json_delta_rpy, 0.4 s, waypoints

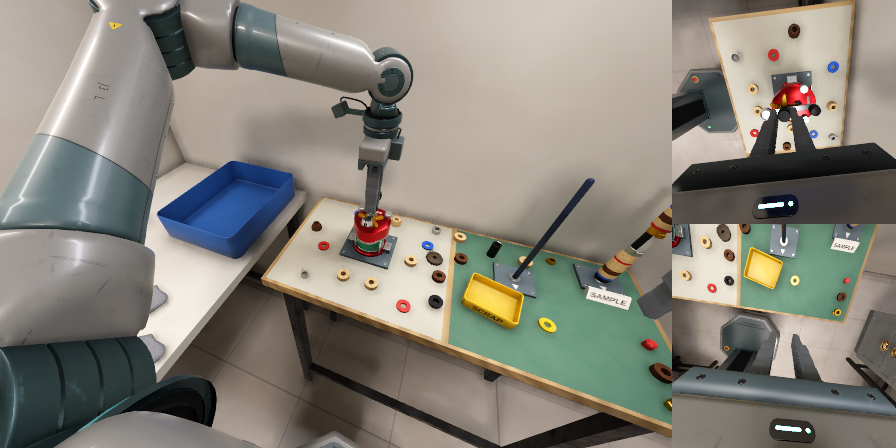R 435 -246 1047, 0 0 -100, 8 -100 0, 29. L 584 167 958, 0 0 -100, 99 12 0, 23. Base. Camera 130 36 1319, 66 33 -67, 44 -90 0

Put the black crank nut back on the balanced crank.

{"right": {"position": {"x": 0.1, "y": 0.2, "z": 0.0}}, "left": {"position": {"x": -0.2, "y": -0.7, "z": -7.3}, "grip": 0.00}, "base": {"forward": 0.0, "left": -0.1, "turn_left": 0.0}}
